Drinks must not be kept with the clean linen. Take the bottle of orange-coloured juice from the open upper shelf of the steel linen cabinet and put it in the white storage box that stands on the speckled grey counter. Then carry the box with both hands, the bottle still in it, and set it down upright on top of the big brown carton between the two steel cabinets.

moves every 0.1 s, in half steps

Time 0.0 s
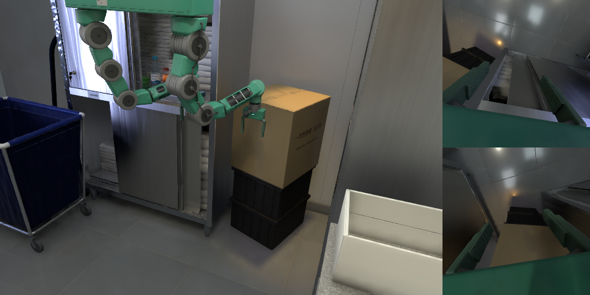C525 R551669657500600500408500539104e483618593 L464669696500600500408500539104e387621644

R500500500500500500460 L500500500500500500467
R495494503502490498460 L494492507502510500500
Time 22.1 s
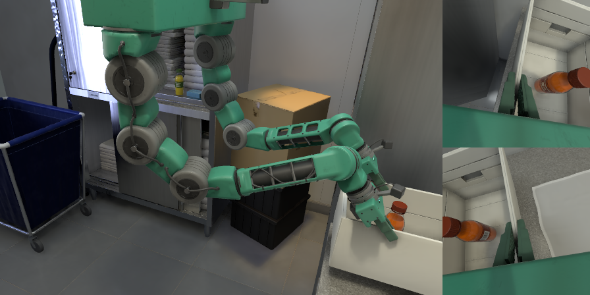C525 R618633411564573476465500406008e487611438 L639633468564573476465500406008e525617534

R434428525 L434428523
R425438530 L425438528
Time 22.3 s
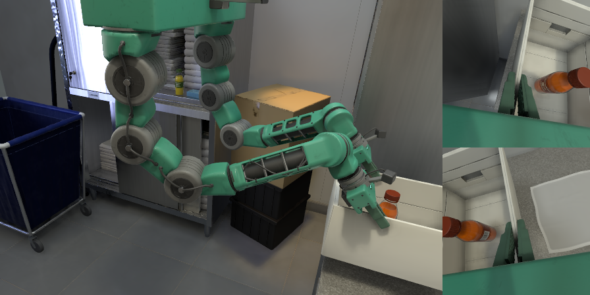C525 R611626414564573476464500407008e483612439 L633626470564573476465500407008e521618535

R416442530 L418444530e454518527
R414446532 L416446530e456516528
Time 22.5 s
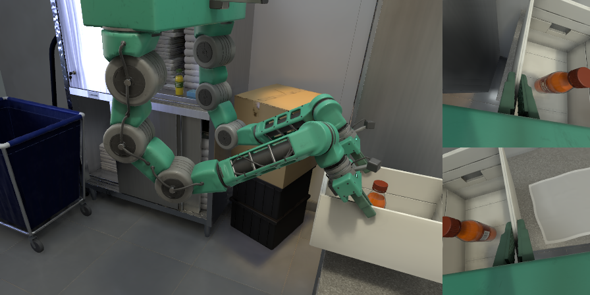C525 R602620417564573475464500407008e476613440 L624620473564573476464500407008e516620538

R416446532 L418446530e456512528
R414444532 L416444530e457508530
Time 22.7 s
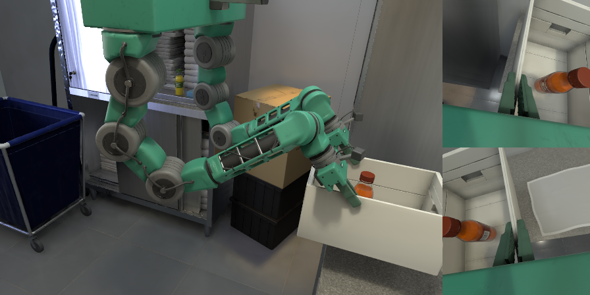C525 R594615420564573475464500407008e470614441 L615615477564573475464500407008e512621541

R414446532 L416446530e460506529
R416446530 L418448530e462504527
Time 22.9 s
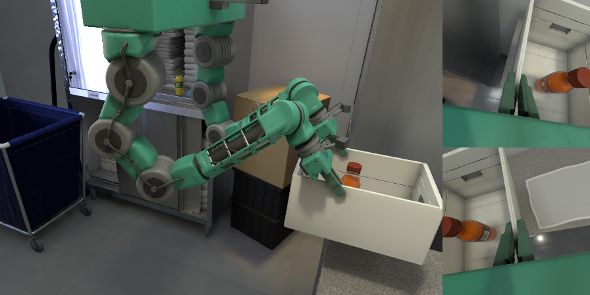C525 R584610423564573475464500407008e464613441 L606610480564573475464500407008e508622543

R425450528 L427452528
R434456525499500496500 L436456524
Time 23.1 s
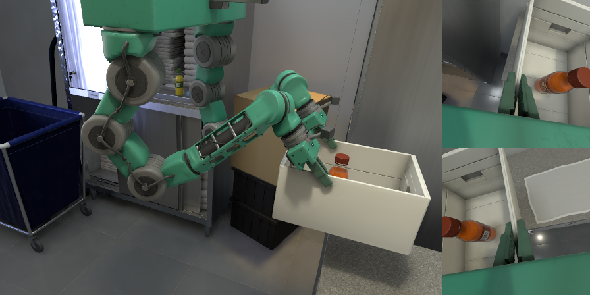C525 R576605426564573475464500407008e458613441 L597605483564573475464500407008e504622546

R449466520 L451466519500500498500
R465474513 L465476513500500498500
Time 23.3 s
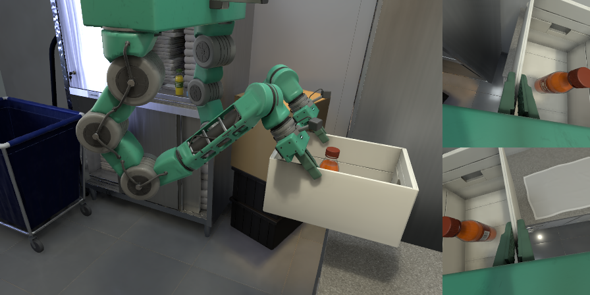C525 R570602428564573475463500407008e454612441 L592602485564573475464500407008e502622548

R482484507 L482484507
hold
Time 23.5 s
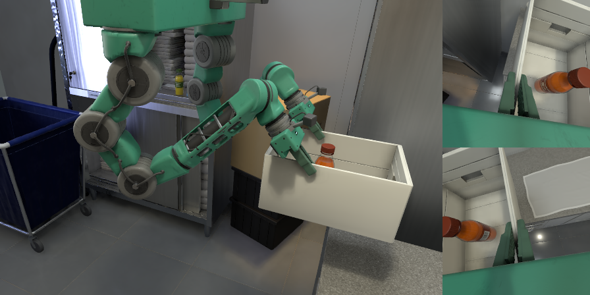C525 R568601429564573475464500407008e452612441 L589600486564572475464500407008e501621548

R502496500
hold
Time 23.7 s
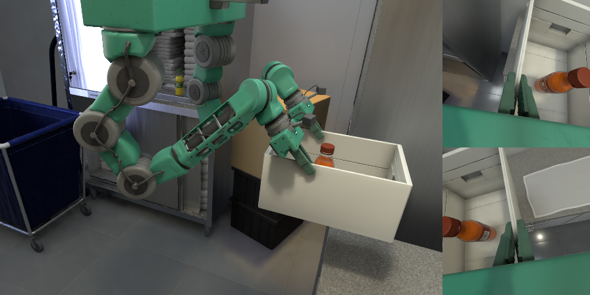C525 R568601429564573475464500407008e452612441 L589600486564572475464500407008e501621548

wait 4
L502498500
hold
hold
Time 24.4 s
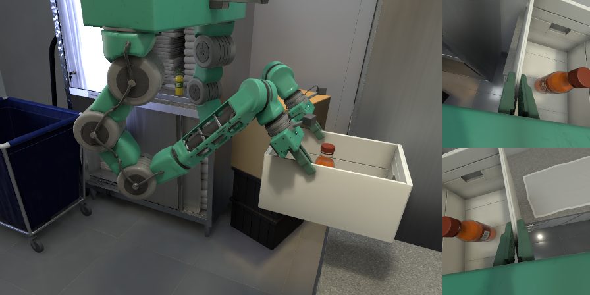C525 R568601429564573475464500407008e452612441 L589600486564572475464500407008e501621548

B497501504
B488504514
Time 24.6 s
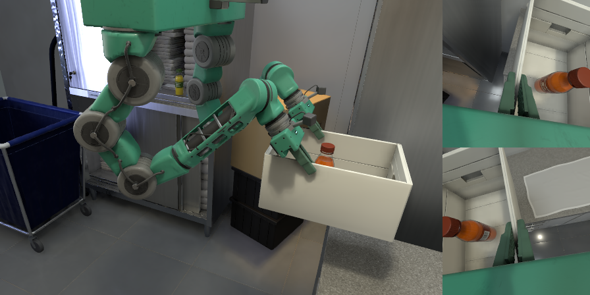C525 R568600430564572475464500407008e452612441 L589600487565572475464500407008e501621549

B476508529
B463512544
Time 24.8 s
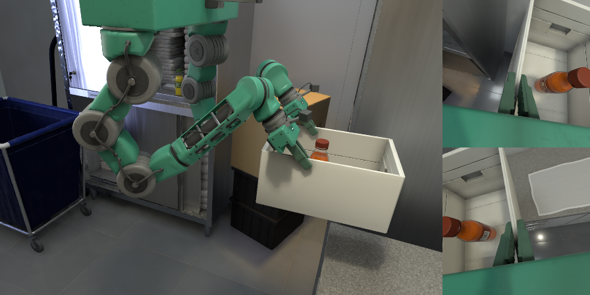C525 R566600439565572479469500405008e451612444 L585600496566572479469500405008e495621553

B452515557
B445516565
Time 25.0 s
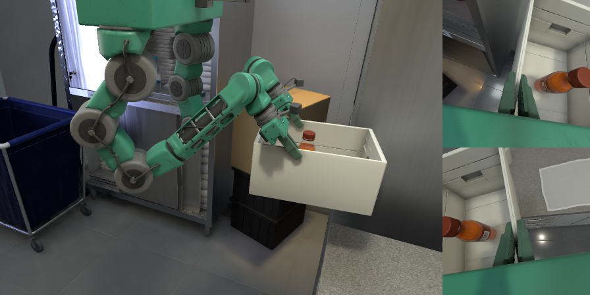C525 R562601454567573485478500403008e447612448 L575600513567572485478500402008e482621560

B441517571
L500498498 B439517573
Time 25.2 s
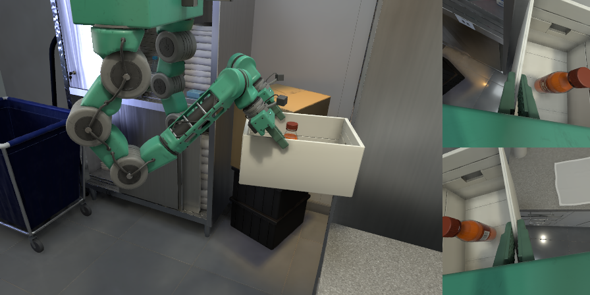C525 R555601472568573492489500401008e442612453 L562600533569572492489500401008e465621569

B441517570
B446516564
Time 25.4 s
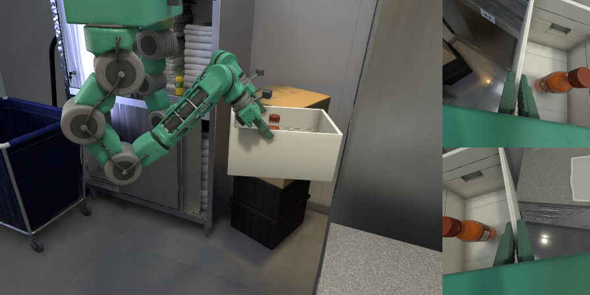C525 R547601489569573499499500400008e436612458 L547600549569572499499500400008e447621575

B453514556
B464511544
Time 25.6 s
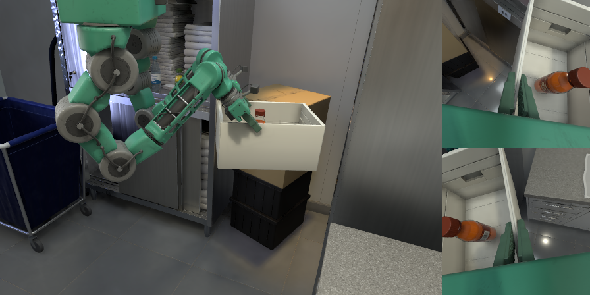C525 R539601501569573505507500400008e431612462 L534601561569572505507500400008e431621579

B476507530
B488504515
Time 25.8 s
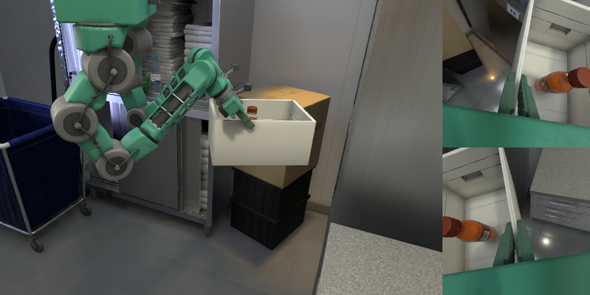C525 R535601506568573507511500401008e428612463 L528601566569572508511500401008e422621581

B500501507
B509499510
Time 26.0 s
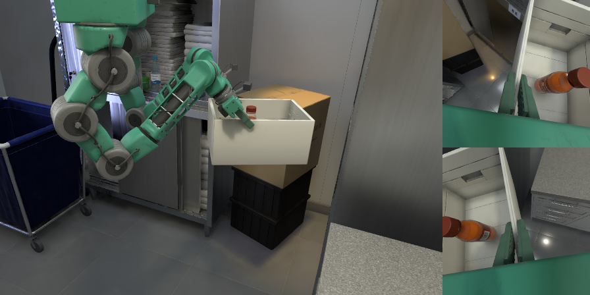C525 R536601507568573508512500401008e428612463 L528601567569572508512500401008e421621581

B517498520
B523499532
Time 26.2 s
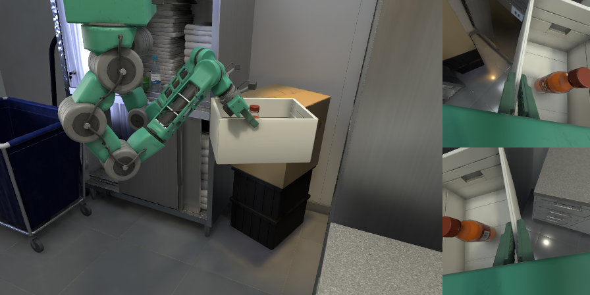C525 R541601511568573510515500401008e433612464 L531600571568572511515500401008e423621581

B530499542
B536499551
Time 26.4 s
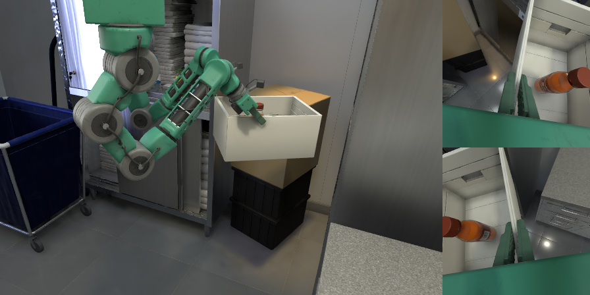C525 R548601520567573515522500402008e442612465 L534600578567572515522500402008e425621581

B541499557
B546499564
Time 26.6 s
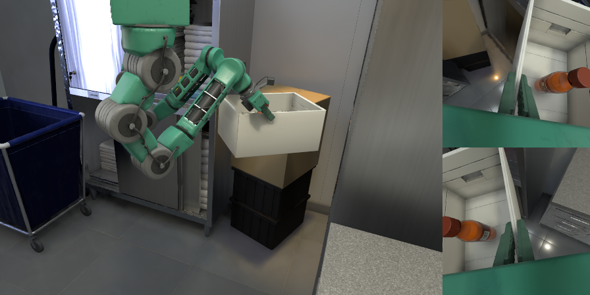C525 R557601531566573521530500405008e456612467 L538600589566572521530500405008e429621582

B551499570
B554499576
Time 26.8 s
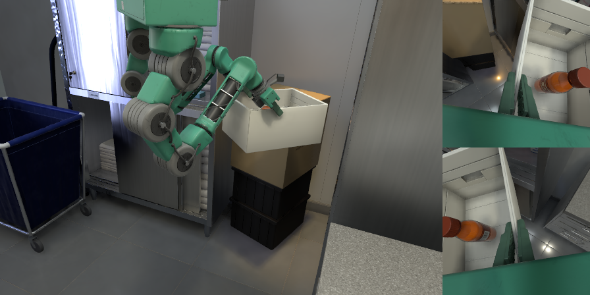C525 R567601547563573528541500409008e472612472 L542600602563572528541500409008e434621583

B557499579
B558499580
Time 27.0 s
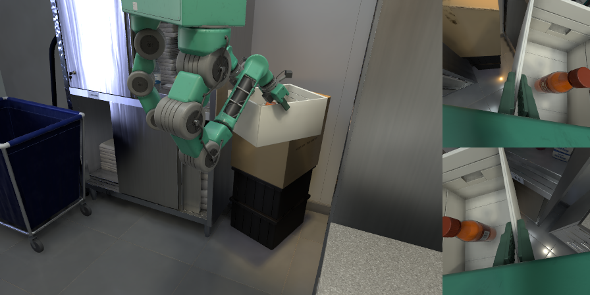C525 R576601565559573535551500414008e491612479 L544600616559572535551500414008e439621585

B558500581
B558500581
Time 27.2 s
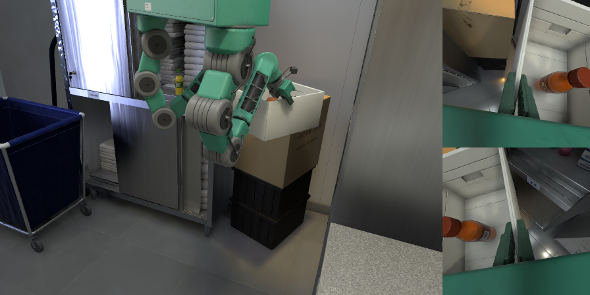C525 R582601584554573542561500421008e508612488 L545600632554572542561500421008e444621587

B556499578
B554499574
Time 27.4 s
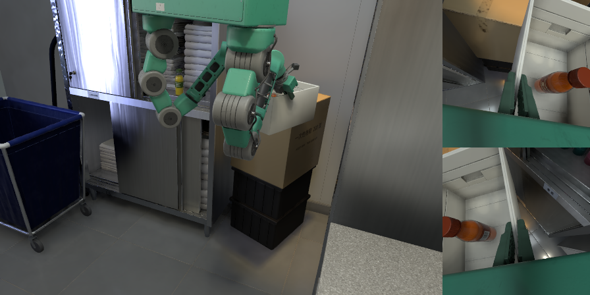C525 R586601603549573548570500429008e524612500 L543600646549572549570500429008e449621590

B550499570
B546499565
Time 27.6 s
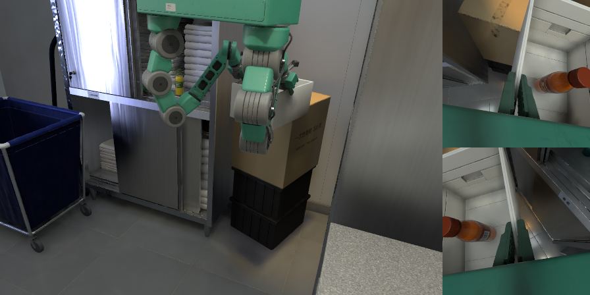C525 R587600621544573553577500436008e537612512 L541600659544572553577500436008e452621594

B542499558
B537499550
